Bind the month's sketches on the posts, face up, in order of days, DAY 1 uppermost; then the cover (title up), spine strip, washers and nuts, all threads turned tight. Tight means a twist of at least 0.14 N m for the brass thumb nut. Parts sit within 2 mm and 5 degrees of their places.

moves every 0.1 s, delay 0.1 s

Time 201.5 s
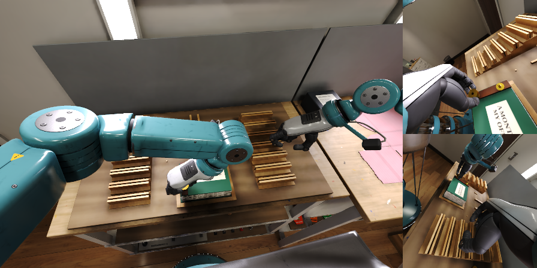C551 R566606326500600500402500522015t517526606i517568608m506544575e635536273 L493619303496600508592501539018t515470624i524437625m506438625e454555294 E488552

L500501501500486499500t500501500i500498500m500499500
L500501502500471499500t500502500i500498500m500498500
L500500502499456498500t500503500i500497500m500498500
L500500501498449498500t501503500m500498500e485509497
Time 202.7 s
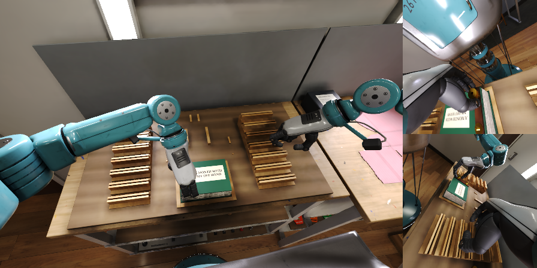C551 R566606326500600500402500522015t517526606i517568608m506544575e635536273 L493620304499600501441499580027t515474624i524432625m506432625e424566286 E488552

L500500499500447500500
L500500499500448499500
L500500499500448499500
L501500499499448499500t500501500
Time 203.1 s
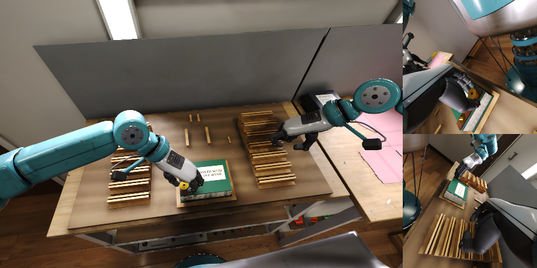C551 R566606326500600500402500522015t517526606i517568608m506544575e635536273 L493620304499600501401499515027t515474624i524432625m506432625e407570276 E488552

L501500499499448499500
L501500500500447500500
L501500501501448500500
L501500501501453500500
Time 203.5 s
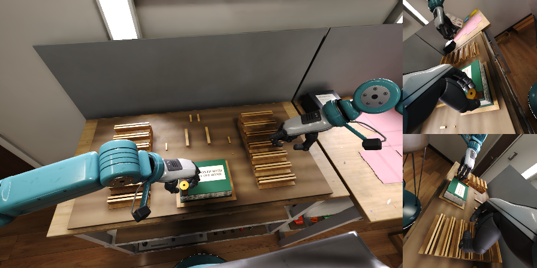C551 R566606326500600500402500522015t517526606i517568608m506544575e635536273 L493620303500600499419499442027t515474624i524432625m506432625e404578267 E488552

L500500501500461500500
L500500501500477500500
hold
L500501500500499501500
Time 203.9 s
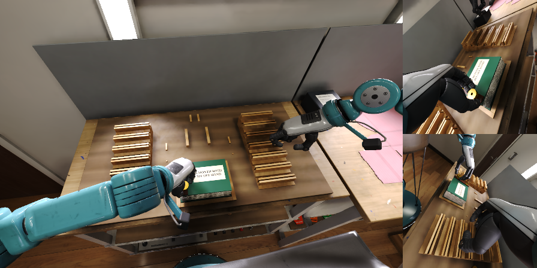C551 R566606326500600500402500522015t517526606i517568608m506544575e635536273 L493619303501600500461500408028t515475624i524432625m506432625e413588263 E488552

hold
Lt500497500i500503500m500503500
Lt500495500i500505500m500505500
L500500500500502500500t500495500i500505500m500505500
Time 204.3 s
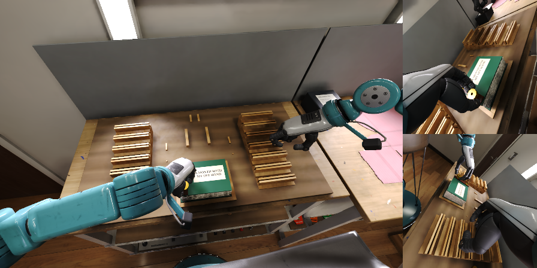C551 R566606326500600500402500522015t517526606i517568608m506544575e635536273 L493619303500600500462500407027t515474624i524433625m506432625e414588264 E488552

Lt500495500i500506500m500505500
L500500500500503500500t500498499i500502499m500501499
L500500500500504501500t501493498i499503499m500503498
L500501499500507500500t501488496i499505498m500505497
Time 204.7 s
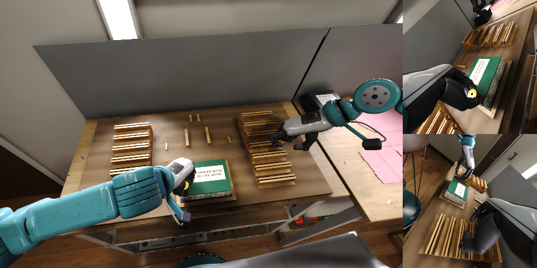C551 R566606326500600500402500522015t517526606i517568608m506544575e635536273 L493619303500600500459500409020t515471625i524437626m506436626e413588264 E488552

L500500500500513500500t500491498i499504499m500504499
L500500500500521500500t500493498m500504499
L500500500500534500500
L499500500499545500500
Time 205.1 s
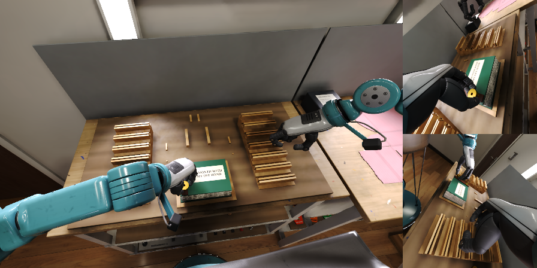C551 R566606326500600500402500522015t517526606i517568608m506544575e635536273 L493620303500600500442500418018t516470624i524437625m506436625e409584264 E488552

L499500500499550500500t500492498
L499500500500550500500t500491498i499505499m500505498
L499500500500550500500t500489497i499505498m500506498
L499500501499551500500i499506498
